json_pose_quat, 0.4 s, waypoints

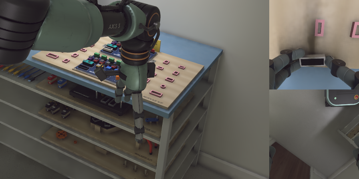R 328 -369 1069, 0 0 -100, 0 100 0, 126, tips 0 -75 146, 12 74 147, -12 74 147. L 304 611 813, 0 0 -100, -71 -71 0, 33, tips 0 25 145, 12 -23 145, -12 -28 147. Base. Camera 127 -1007 1584, 26 79 -55, 96 -27 6
{"right": {"position": [0.328, -0.369, 1.069], "rotation": [0.001, 0.000, -1.000, -0.001], "gripper": 0.126, "thumb": [0.000, -0.075, 0.146], "index": [0.012, 0.074, 0.147], "middle": [-0.012, 0.074, 0.147]}, "left": {"position": [0.304, 0.611, 0.813], "rotation": [0.001, 0.924, -0.383, -0.001], "gripper": 0.033, "thumb": [0.000, 0.025, 0.145], "index": [0.012, -0.023, 0.145], "middle": [-0.012, -0.028, 0.147]}, "base": [0.000, 0.000, 0.000]}

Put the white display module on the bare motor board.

{"left": {"position": [0.305, 0.605, 0.844], "rotation": [0.000, 0.924, -0.381, -0.001], "gripper": 0.016, "thumb": [0.000, 0.018, 0.143], "index": [0.012, -0.026, 0.147], "middle": [-0.012, -0.018, 0.145]}}
